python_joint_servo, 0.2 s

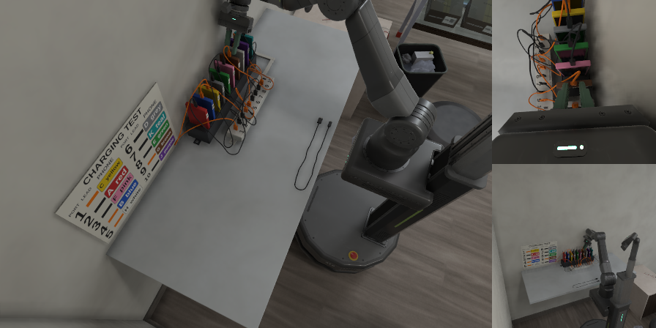R joints 10 54 42 29 89 -103, 709 -59 190, -1 50 -87, 100 2 0, 20. Torso joints 485. Base. Camera 276 705 991, 20 -41 -89, -90 -44 0
arm.servo_j([0.171, 0.945, 0.740, 0.514, 1.561, -1.796])
arm.gripper.move(0.020)
torso.move(0.485)
base.move(0.000, 0.000, 0.000)

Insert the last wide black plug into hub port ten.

arm.servo_j([0.178, 0.943, 0.723, 0.513, 1.581, -1.793])
arm.gripper.move(0.026)
